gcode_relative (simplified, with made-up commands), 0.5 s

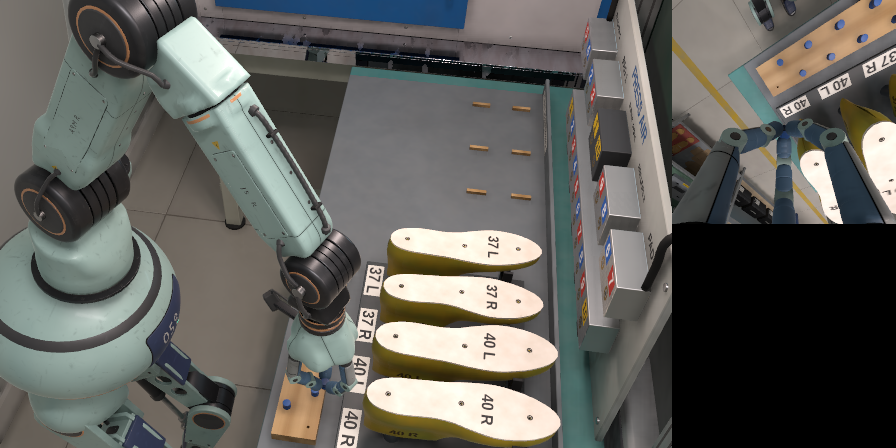R 364 -145 174, 1 0 -100, 86 51 0, 7, tips 0 -10 146, 10 5 146, -11 6 146. Base. Camera 473 -718 1137, -11 67 -74, 99 16 0

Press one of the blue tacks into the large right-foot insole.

G91 G1 X106.7 Y1.0 Z26.9 A0.0 B0.0 C0.0 S0.0
